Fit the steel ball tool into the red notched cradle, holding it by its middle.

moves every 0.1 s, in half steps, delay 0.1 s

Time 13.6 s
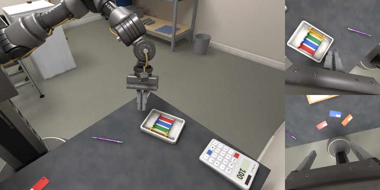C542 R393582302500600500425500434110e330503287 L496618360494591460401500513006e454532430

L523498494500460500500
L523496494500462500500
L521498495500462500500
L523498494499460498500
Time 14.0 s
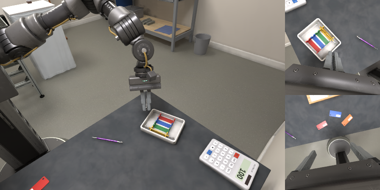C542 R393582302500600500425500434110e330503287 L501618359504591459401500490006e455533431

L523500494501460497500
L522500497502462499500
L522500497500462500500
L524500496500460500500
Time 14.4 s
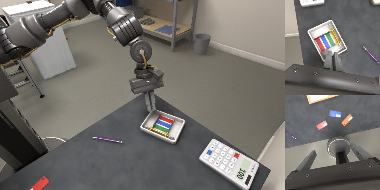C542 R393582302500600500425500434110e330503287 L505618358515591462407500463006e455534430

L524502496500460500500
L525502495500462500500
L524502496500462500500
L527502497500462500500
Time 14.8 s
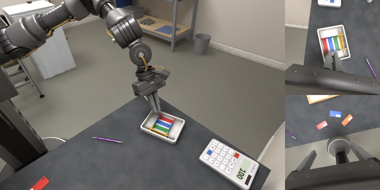C542 R393582302500600500425500434110e330503287 L510618357524591467420500440006e456534426

L528504495500460500500
L530508494500462500500
L530510494502464499500
L528514495502474499500
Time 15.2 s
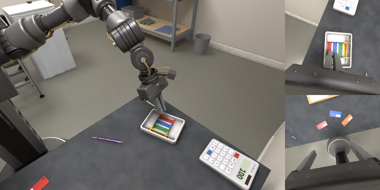C542 R393582302500600500425500434110e330503287 L516619356532591475439500421006e457534420

L525516495499484498500
L517514496
L506508498
hold
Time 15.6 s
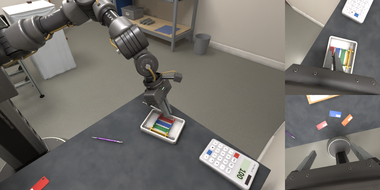C542 R393582302500600500425500434110e330503287 L521622355536591479450500413006e458536414

hold
hold
L500500500501500502500
hold
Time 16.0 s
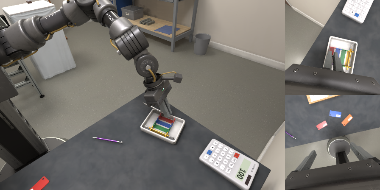C542 R393582302500600500425500434110e330503287 L521622355535591479450500413006e458536414

hold
hold
L489494476
L478490452
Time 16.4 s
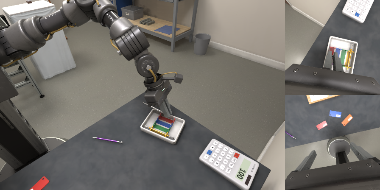C542 R393582302500600500425500434110e330503287 L520622354535591479450500413006e458536413

L468490427
L464492418
L462496412
L462498412
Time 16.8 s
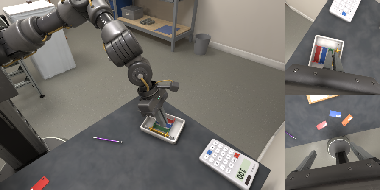C542 R393582302500600500425500434110e330503287 L515621341535591480450500413006e458534405

L462510415
L465520420
L476536446
L488546472
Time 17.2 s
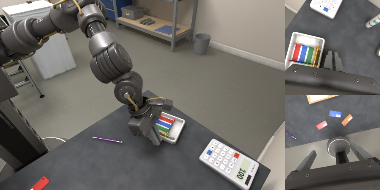C542 R393582302500600500425500434110e330503287 L508623325535591480450500413006e456535390

L497542492
L500530500499500498527
L500514500
L498506501500500500500
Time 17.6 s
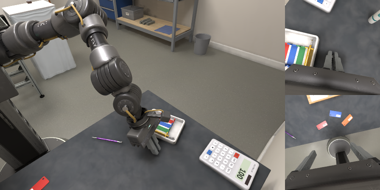C542 R393582302500600500425500434110e330503287 L507631323536591480450500413016e456540386

hold
hold
hold
R500500500 L497498499
L489478505500502500500
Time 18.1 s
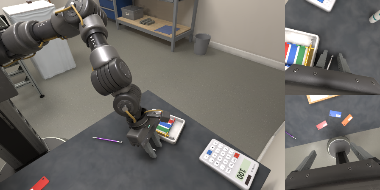C542 R393582302500600500425500434110e330503287 L507631323535591480450500413033e457540387

L477458516500506500500
L454448536500514500500
L436452552500520500500
L437466550500518500500
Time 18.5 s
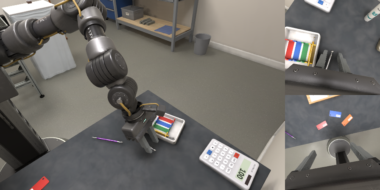C542 R393583302500600500425500434110e330503287 L503625326535591478446500416033e456534393

L451480538500512500500
L475492520501506502500
L490498507
hold
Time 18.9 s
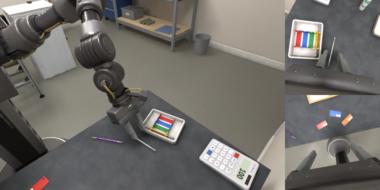C542 R393582303500600500425500434110e330503287 L493620334533591475439500421033e455529405

hold
hold
L510520491500502500500
L522538483
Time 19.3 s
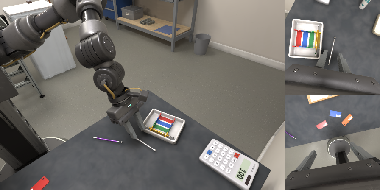C542 R393582303500600500425500434110e330503287 L493620334532591475439500421033e455529405

L520548484500502500500
L509544492500502500500
L502534499
L498524501
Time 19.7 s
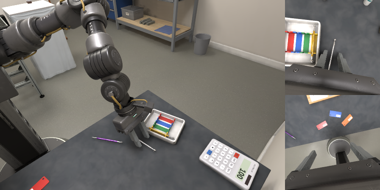C542 R393583302500600500425500434110e330503287 L496629331531592475437500422033e457534401

L500512500
hold
L500502500
L500502500500500500467
hold
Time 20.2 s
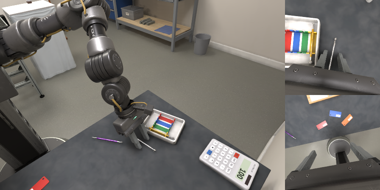C542 R393582302500600500425500434110e330503287 L496631331532591475437500422033e458536400

hold
hold
hold
hold
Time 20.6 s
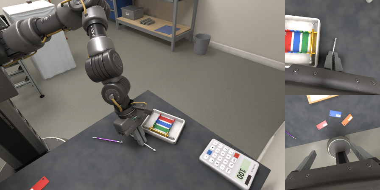C542 R393582302500600500425500434110e330503287 L496631331532591475437500422004e458536400

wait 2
L500476500
L505450504500498500500
L525430522500494500500
L545434545500490500500
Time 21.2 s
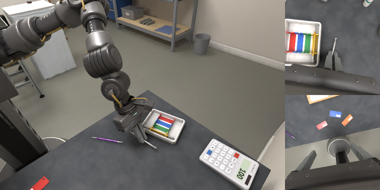C542 R393583302500600500425500434110e330503287 L497625332532591475438500422004e457534401

L565456565500486500500
L577482576500486500500
L581502578500486500500
L576514574500488500500
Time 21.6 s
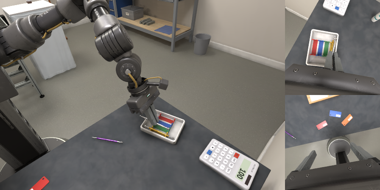C542 R393582303500600500425500434110e330503287 L509618345534591477445500417004e456531409

L558520557502492499500
L540522538501496497500
L520516518
hold
